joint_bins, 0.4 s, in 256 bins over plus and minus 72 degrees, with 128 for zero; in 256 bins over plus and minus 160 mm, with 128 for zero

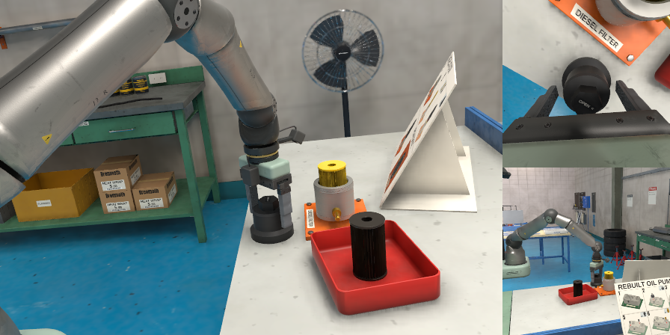R joints 44 56 25 81 -27 50 -142, 578 -291 896, 0 0 -100, -75 -66 0, 96. Torso joints 590. Base. Camera -326 -389 1315, 94 13 -33, 9 -99 -13

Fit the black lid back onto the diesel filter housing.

128 128 128 128 128 128 128 130 128 128 128 128
